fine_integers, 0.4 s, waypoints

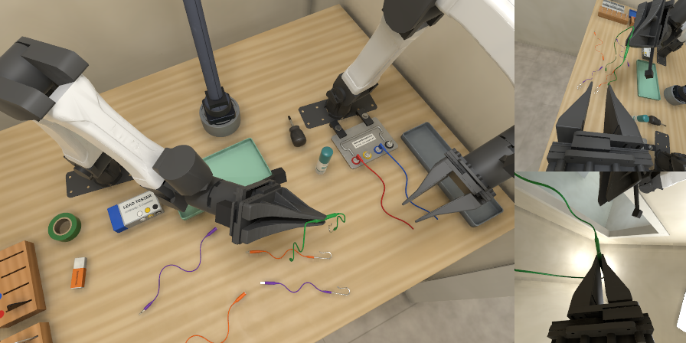R 371 75 246, 66 67 34, -69 34 64, 6. L 404 212 253, 15 -83 -54, -98 -19 2, 26. Camera 466 -37 687, -40 11 -91, 30 95 -2
37128,7475,24627,-306,13370,13348,592,40370,21185,25269,17936,-14642,9599,2579

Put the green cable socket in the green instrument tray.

37149,7459,24615,-308,13372,13346,0,40669,23107,25301,18113,-14886,10080,2579
